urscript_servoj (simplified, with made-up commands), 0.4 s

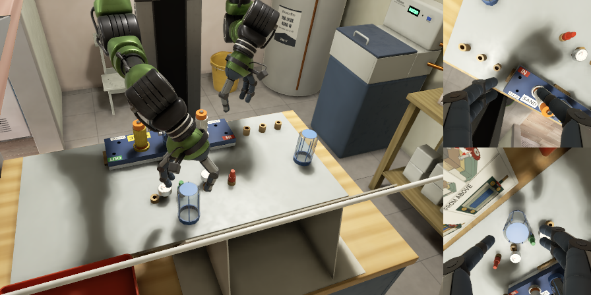R joints -8 36 64 33 -77 124, 705 -76 138, 0 0 -100, -45 -89 0, 73, tips 0 -46 145, 12 45 147, -12 45 147. L joints -8 -3 125 29 -93 140, 449 113 168, 1 0 -100, 53 -85 1, 64, tips 0 42 146, 12 -40 147, -12 -40 146. Torso joints 734. Base. Camera 1239 -172 722, -72 23 -66, 26 96 5
right: servoj([-0.1378, 0.6349, 1.1236, 0.5690, -1.3515, 2.1705])
right: rq_move(106)
right: set_thumb([0.000, -0.046, 0.145])
right: set_index([0.012, 0.045, 0.147])
right: set_middle([-0.012, 0.045, 0.147])
left: servoj([-0.1449, -0.0449, 2.1839, 0.5121, -1.6218, 2.4424])
left: rq_move(125)
left: set_thumb([0.000, 0.042, 0.146])
left: set_index([0.012, -0.040, 0.147])
left: set_middle([-0.012, -0.040, 0.146])
set_torso([0.734])
set_base([0.000, 0.000, 0.0000])

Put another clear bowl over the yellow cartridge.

right: servoj([-0.1378, 0.6355, 1.1225, 0.5689, -1.3510, 2.1702])
left: servoj([-0.0931, -0.0738, 2.2096, 0.4409, -1.5739, 2.5366])
left: set_thumb([0.000, 0.041, 0.146])
